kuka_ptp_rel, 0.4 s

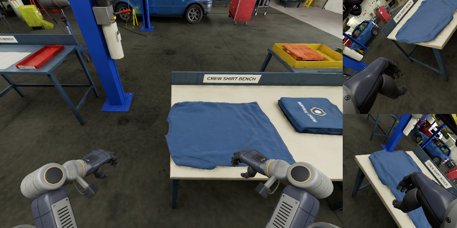R joints 23 -4 14 123 38 -95 -50, 360 -268 133, 8 4 -100, 90 42 9, 30, tips 15 24 125, 21 69 125, 4 69 125, -13 70 121, -28 72 109. L joints 16 -8 14 126 35 -91 -45, 359 247 131, 8 -4 -100, -91 41 -9, 30, tips 15 -24 124, 21 -70 125, 4 -70 125, -12 -70 122, -28 -72 109. Torso joints 641. Base. Head 0 46. Camera 112 4 704, 70 0 -72, 0 -100 0

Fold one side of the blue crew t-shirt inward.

R: PTP_REL {A1 0.06, A2 -0.01, A3 0.05, A4 0.01, A5 0.07, A6 -0.04, A7 -0.07}
R: GRIP(30.5)
L: PTP_REL {A1 -0.02, A2 -0.07, A3 -0.02, A4 0.09, A5 -0.01, A6 0.02, A7 0.03}
L: GRIP(30.1)
SET_base({forward 9.0, left -64.4, turn_left -0.02})
